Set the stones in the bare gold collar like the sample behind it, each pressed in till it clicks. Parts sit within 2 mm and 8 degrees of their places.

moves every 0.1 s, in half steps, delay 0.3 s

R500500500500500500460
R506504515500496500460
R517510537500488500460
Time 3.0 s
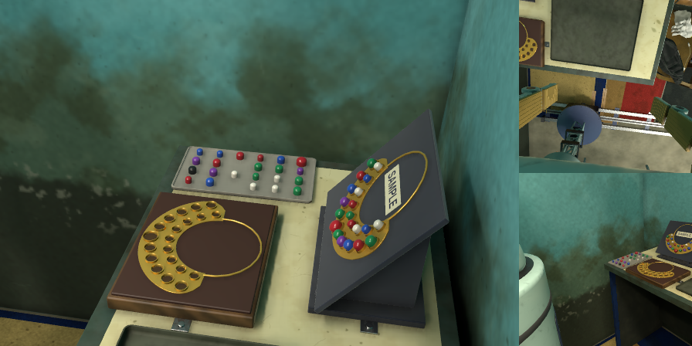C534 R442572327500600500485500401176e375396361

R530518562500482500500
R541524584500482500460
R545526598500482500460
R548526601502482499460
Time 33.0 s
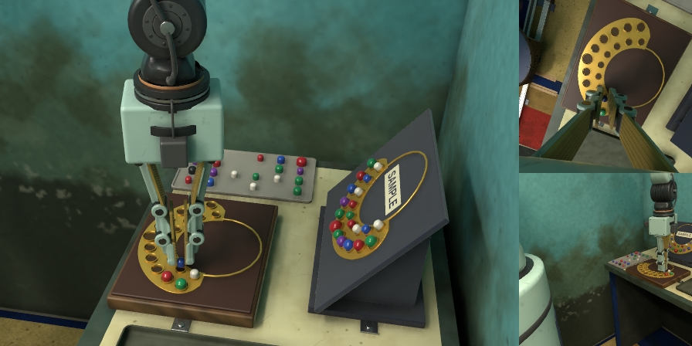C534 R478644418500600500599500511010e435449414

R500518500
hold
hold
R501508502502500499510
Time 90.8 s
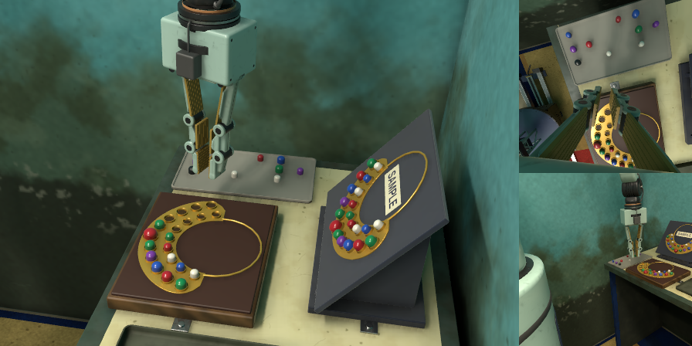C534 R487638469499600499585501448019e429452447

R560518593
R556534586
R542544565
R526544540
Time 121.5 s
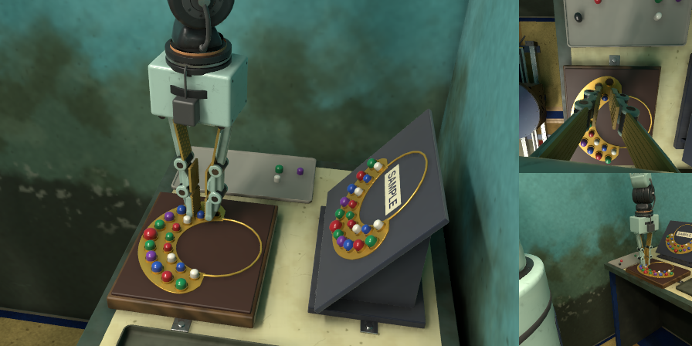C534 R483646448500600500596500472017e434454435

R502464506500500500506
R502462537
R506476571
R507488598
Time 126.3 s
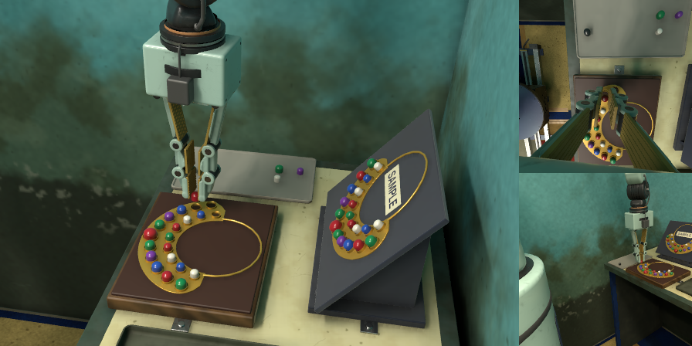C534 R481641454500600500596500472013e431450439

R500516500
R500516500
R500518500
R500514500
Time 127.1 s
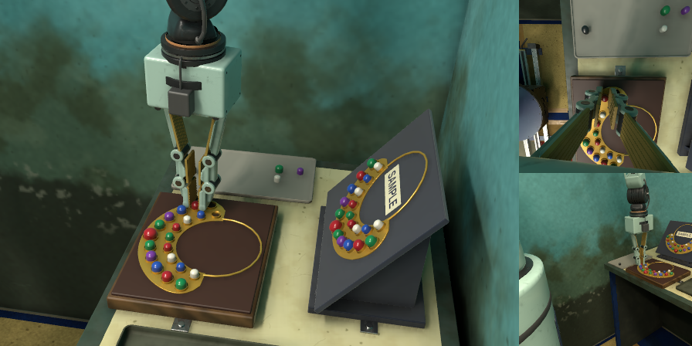C534 R481646454500600500596500472013e433454440

R500500500
hold
hold
R500496500
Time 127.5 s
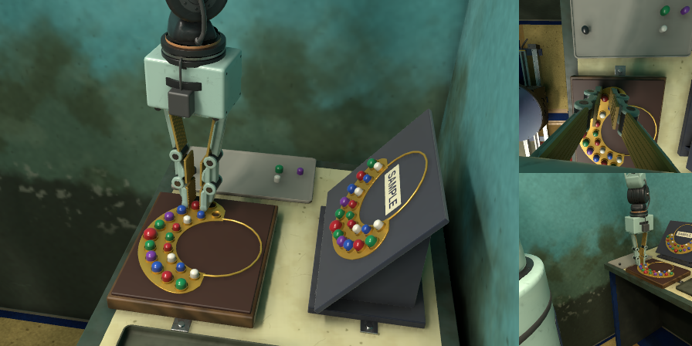C534 R481646454500600500596500472019e433454440

R500480500
R503464503
R525464522
R550474544
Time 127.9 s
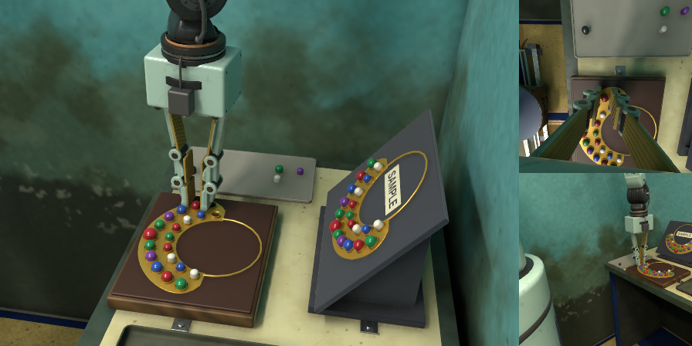C534 R481645454500600500596500472019e433454440

R570488561
R577494567
R581500571
R580506569
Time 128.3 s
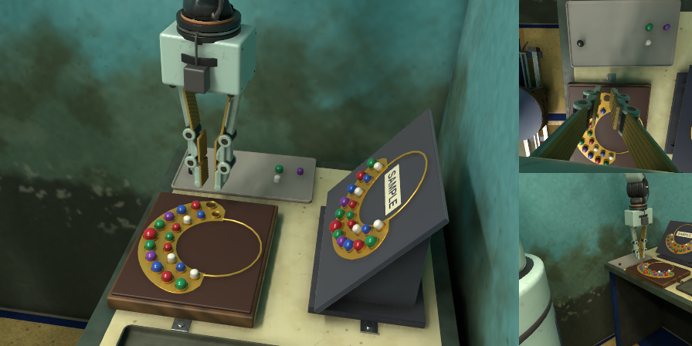C534 R488638460500600500596500472019e431451441

R577518565
R572536563
R553546547
R533544528
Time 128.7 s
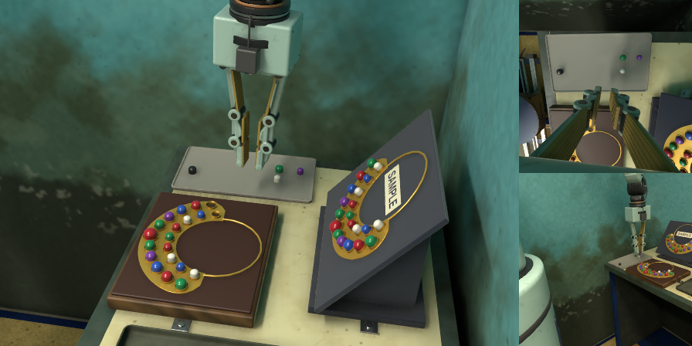C534 R505638475498600499596502472019e434462449

R515528510
hold
R500500500503500495500
hold
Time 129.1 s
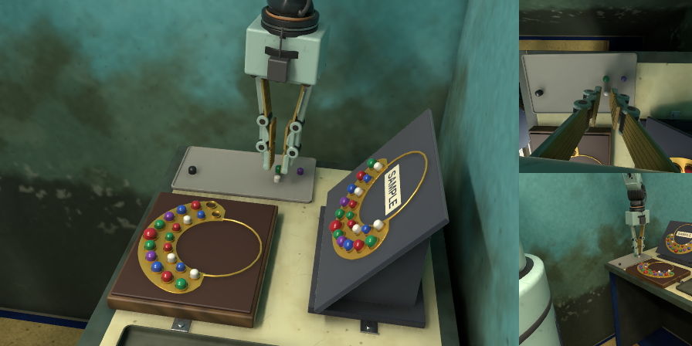C534 R515647483498600499596502472019e439477455

hold
R500514500
R500524500
R500524500
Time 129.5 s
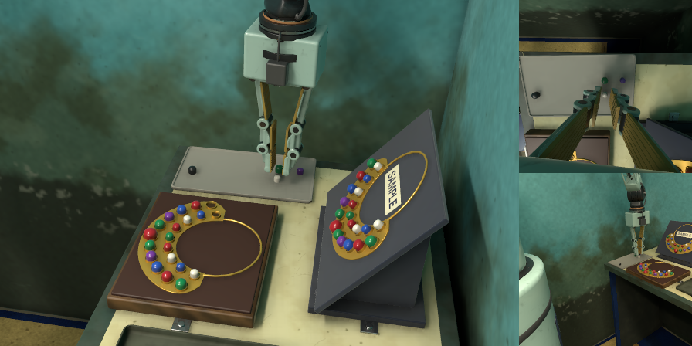C534 R515647483500600500596500472019e439477454

R500512500
R500504500
hold
hold
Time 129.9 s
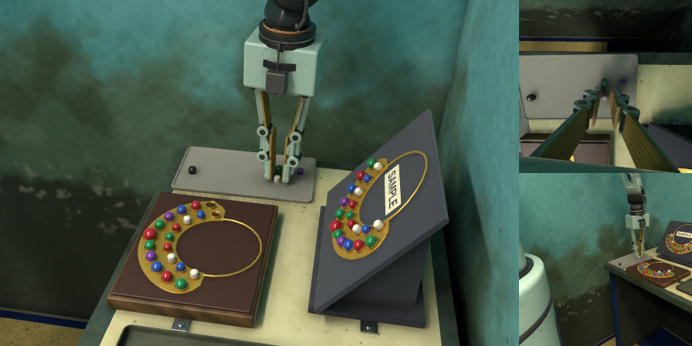C534 R515651483500600500596500472019e440480455

R499500498500500500481
hold
hold
hold
hold
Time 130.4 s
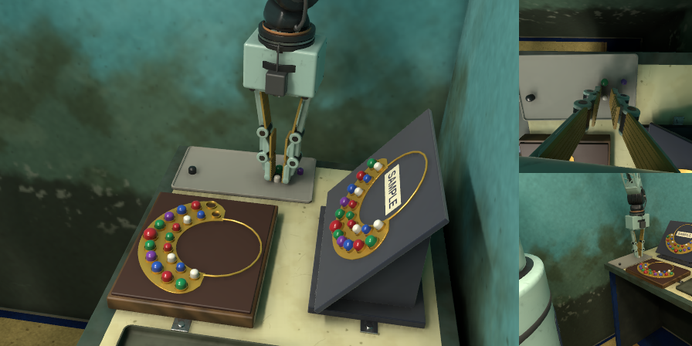C534 R515651483500600500596500472019e440480455

hold
R498484501
R498458501
R491440490500504500500
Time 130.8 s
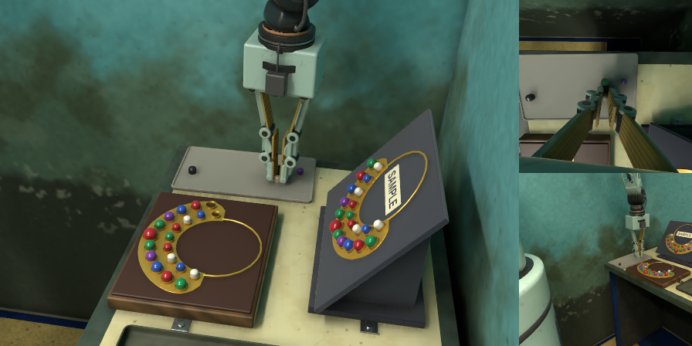C534 R515651483500600500596500472010e440480455

R479444469500514500500
R464462446501520502500
R451478431501522502500
R445490424499524504500
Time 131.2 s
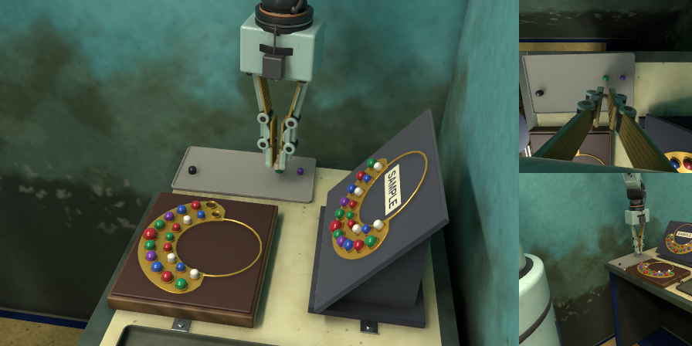C534 R513643482501600500595499470010e438473454

R444496420499524504500
R444500420497522505500
R444506422497522503500
R451512431497520503500
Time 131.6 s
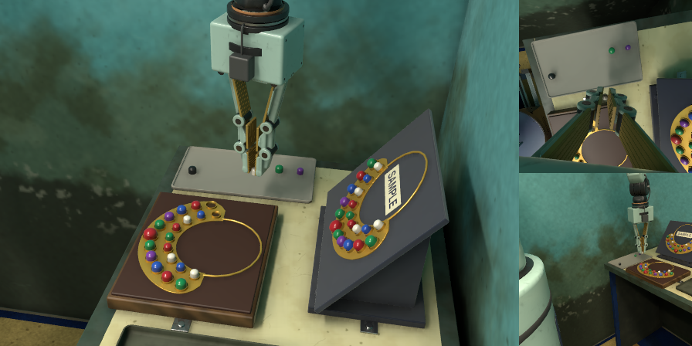C534 R503638467502600501589499454010e434460446

R462512446499516502500
R476512467499512502500
hold
hold
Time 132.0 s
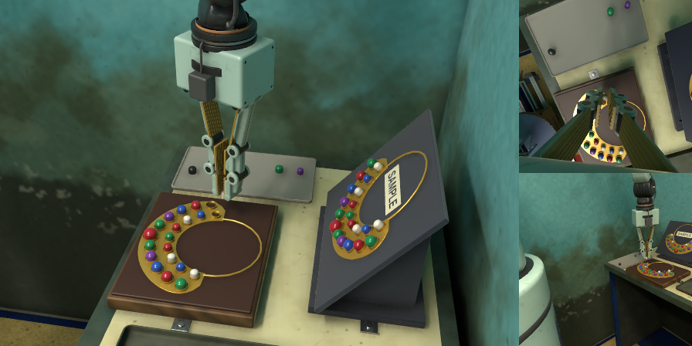C534 R491640451501600501580499440010e433453437

hold
R500500500
R498506499
R498516499
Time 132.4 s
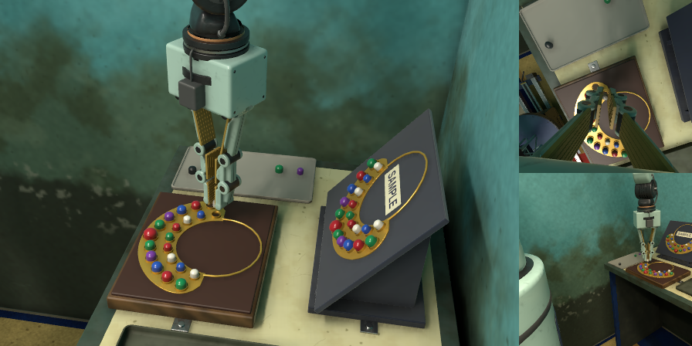C534 R490641449500600500578500437010e433453434

R500524500
R500520500
R500514500500500500500
R500516500
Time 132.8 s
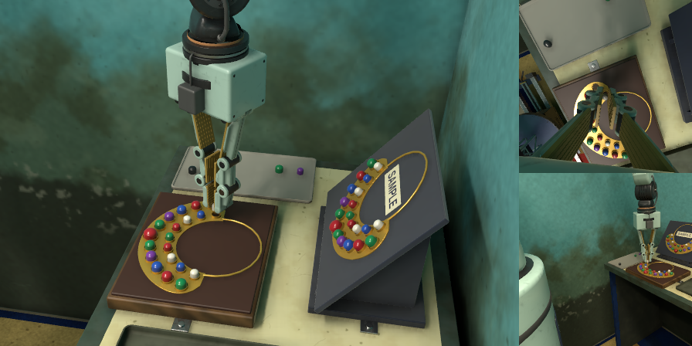C534 R489642449500600500578500438010e434454435

R500516500
R500516500
hold
hold
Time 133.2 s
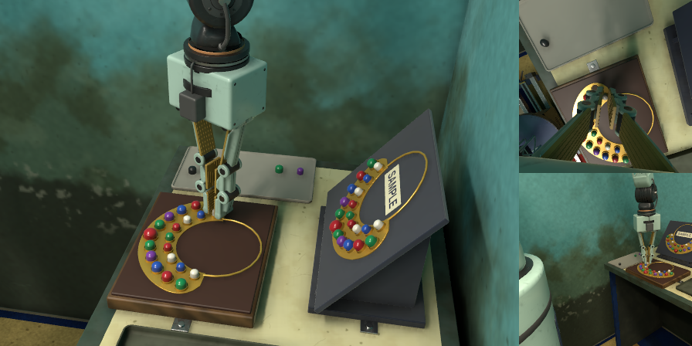C534 R489646449500600500578500437010e435457435

R500508500500500500510
R500502500500500500506
hold
R500496500
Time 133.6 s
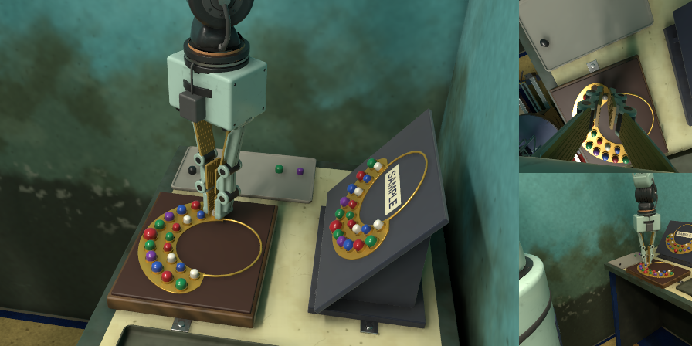C534 R489646449500600500578500437010e436457435

R500482500
R503464503500500500506
R516462527500498500500
R532474553500494500500
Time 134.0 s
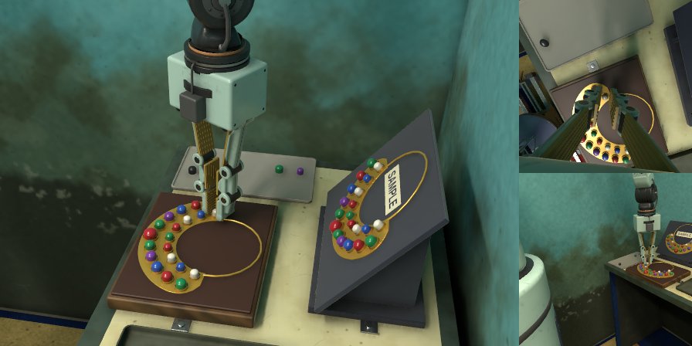C534 R489646449500600500578500437016e435457435

R544488573498494501500
R549496577498494501500
R553498583500494500500
R553500583502494499500
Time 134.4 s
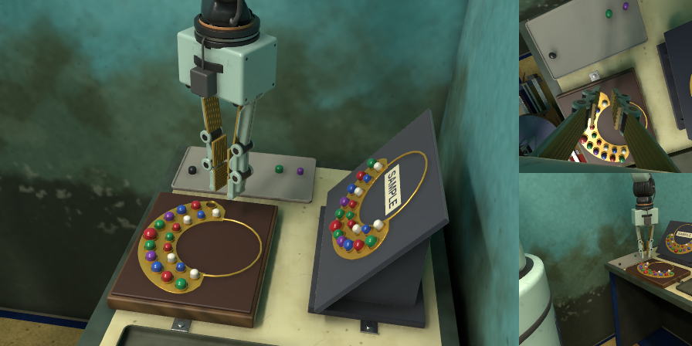C534 R493639454500600500579500439022e433454438

R551502583503494497500
R550506581503494497500
R548520580501492498500
R544534573501492498500
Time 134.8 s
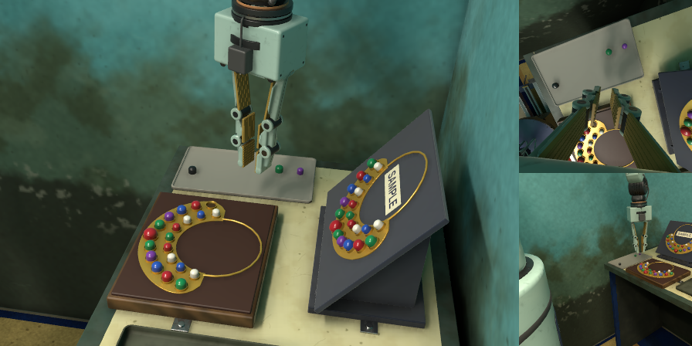C534 R505638473499600499582501443022e434462448

R534544553
R521540531503496495500
R510526514
hold
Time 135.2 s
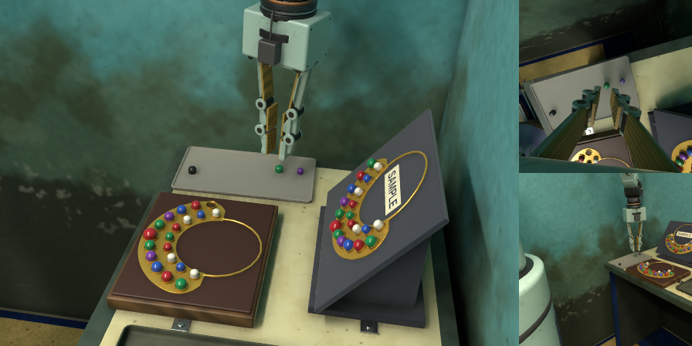C534 R515643490498600498585501447022e437475457

hold
hold
R499514498
R499524498
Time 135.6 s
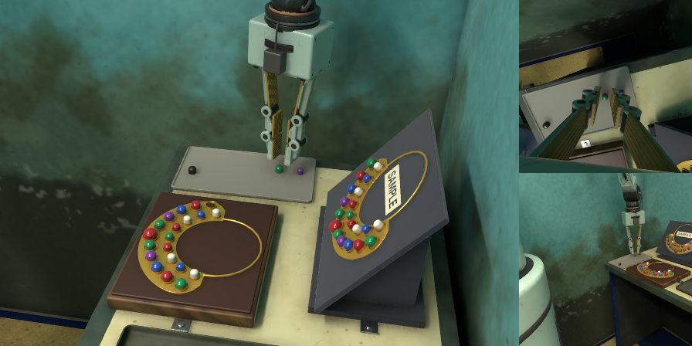C534 R517647492500600499586500448022e438481460

R499524498
R500512500
R500504500
hold
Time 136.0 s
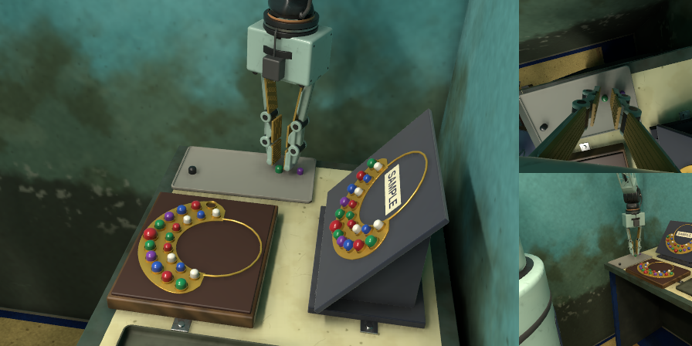C534 R517651492500600500586500448022e439483460

R500500500
R500498500500500500477
hold
hold
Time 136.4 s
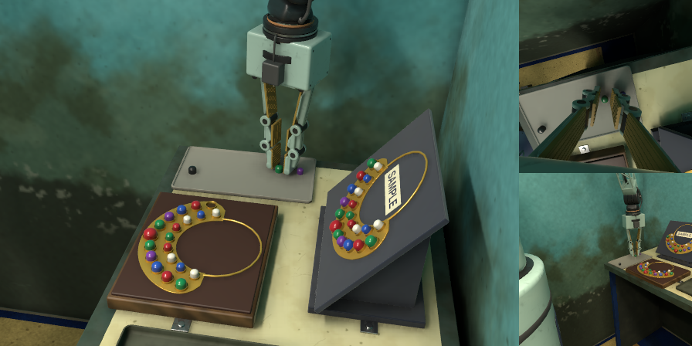C534 R517652492500600500586500448022e439484460

hold
hold
hold
R500496500
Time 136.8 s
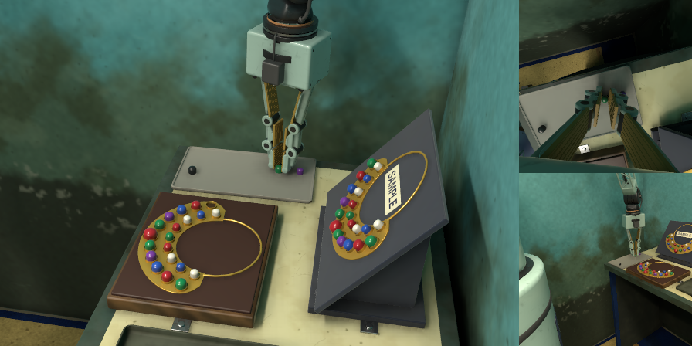C534 R516651492500600500586500448013e439484460

R500470500
R497444497
R483438478
R466454456
R448472434
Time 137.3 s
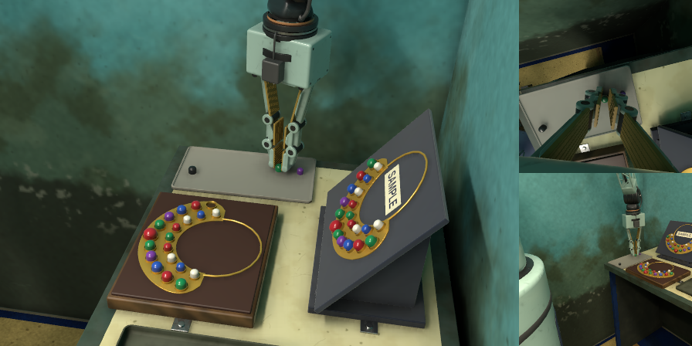C534 R517650492500600500586500448013e438482460

R438484422
R435496419
R435500419
R435504419
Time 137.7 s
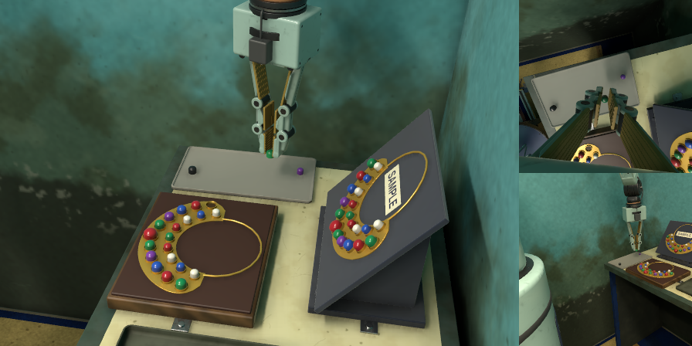C534 R510639484502600500586499448013e435467454

R438508420
R448512436
R465512456
R483510478
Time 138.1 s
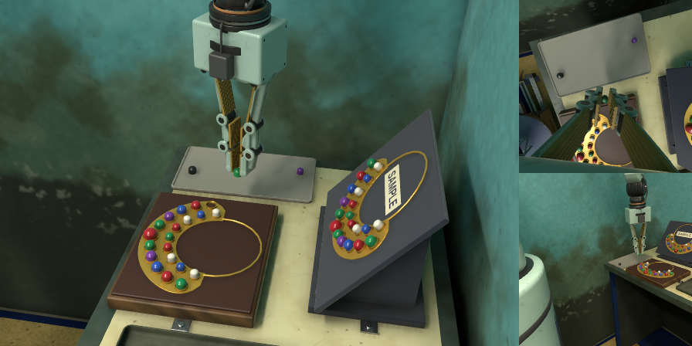C534 R496638466502600501586499448013e432456445

R494506493
hold
R501500502500500500500
hold
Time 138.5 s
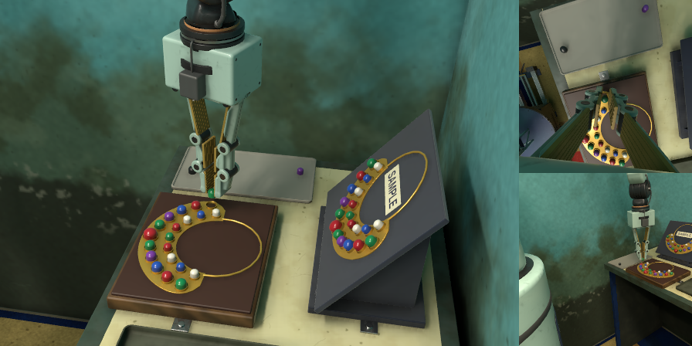C534 R488641456501600500586500448013e432453440

R500500500
R500502500
R500512500
R500522500
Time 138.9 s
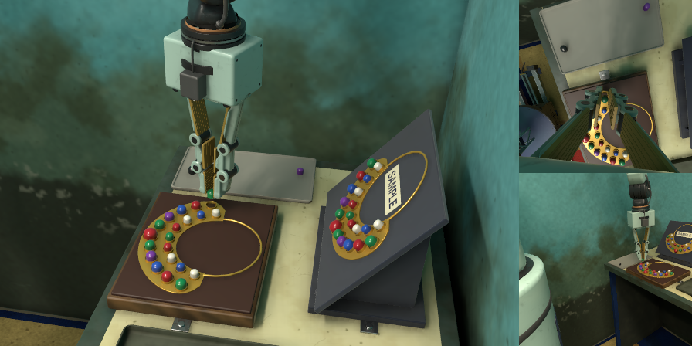C534 R488641456500600500586500448013e432453440

R500522500
R500516500
R500514500
R500518500
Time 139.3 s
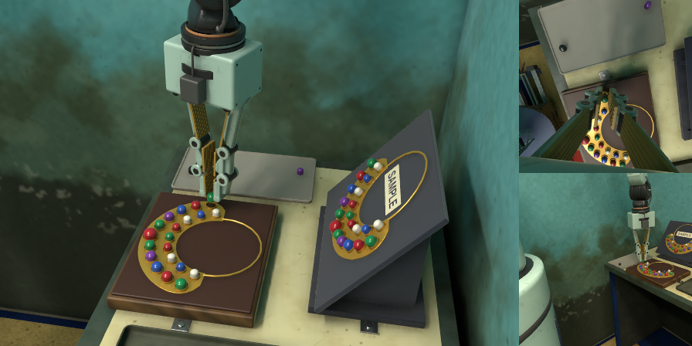C534 R488642456500600500586500448013e433455440

R500516500
hold
hold
R500508500500500500510
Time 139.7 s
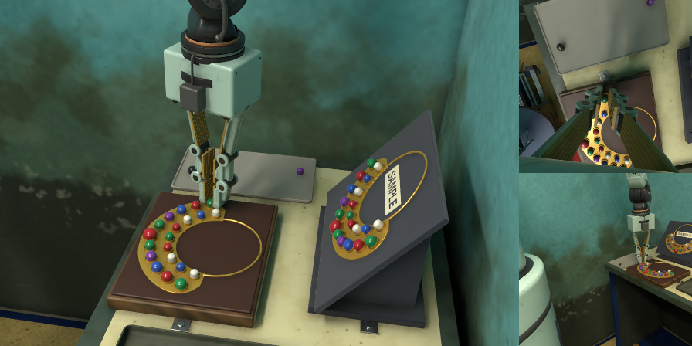C534 R488645456500600500586500448013e434457441

R500502500500500500506
hold
R500494500
R500478500
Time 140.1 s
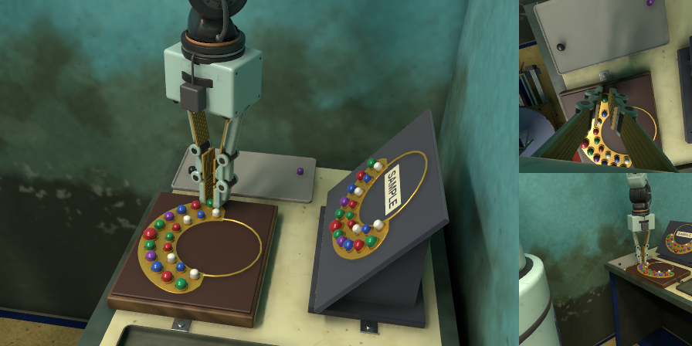C534 R488645456500600500586500448013e434457441

R500458500500500500540
R492428502500500500540
R484406502500500500540
R474394503500500500540
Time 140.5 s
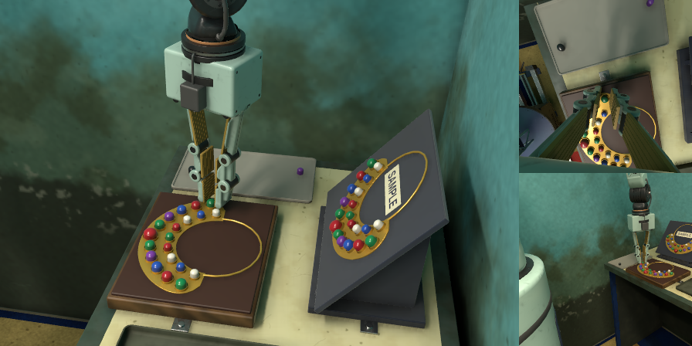C534 R488644456500600500586500448019e433456440

R468398505501500502540
R472416504499500502540
R478436502499500502530
R490466501
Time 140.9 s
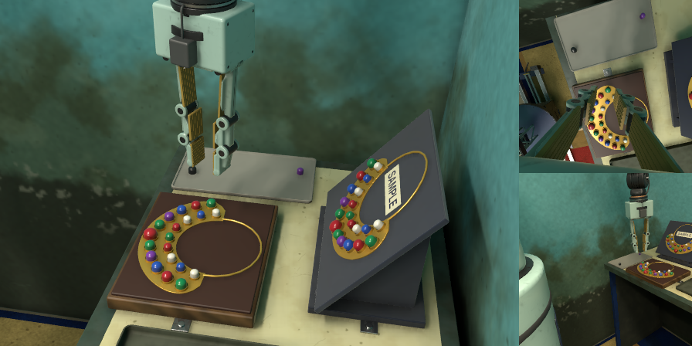C534 R485629456501600500586499448036e424441439

hold
hold
R500502500
hold
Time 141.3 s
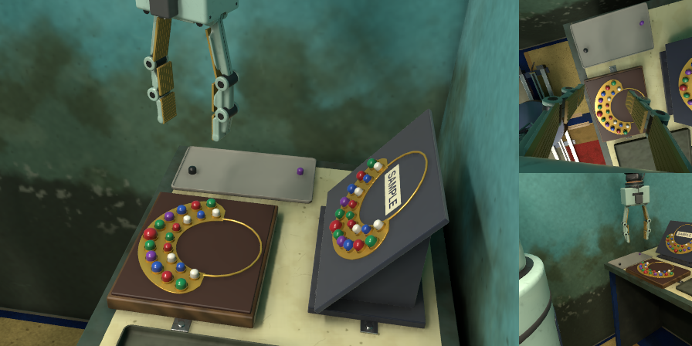C534 R480612457502600500586499448088e416429438

hold
hold
hold
hold
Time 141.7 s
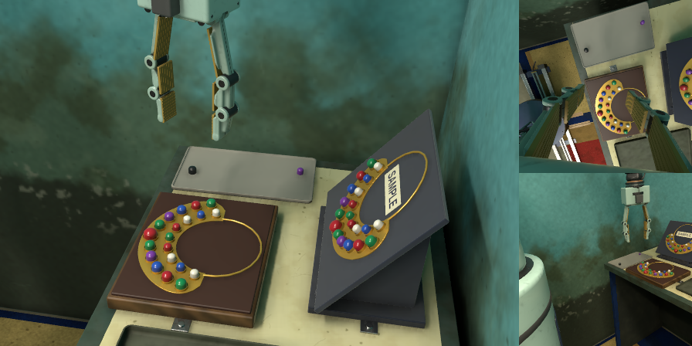C534 R480612457501600500586499448088e416430438

hold
hold
hold
hold
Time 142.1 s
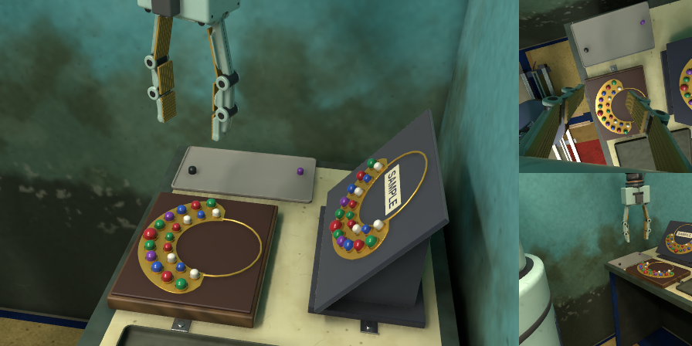C534 R480612457500600500586500448088e416430438

hold
hold
hold
hold
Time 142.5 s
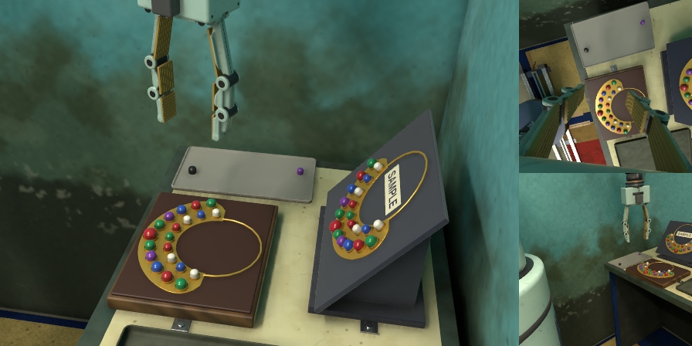C534 R480612457500600500586500448088e416430438

done
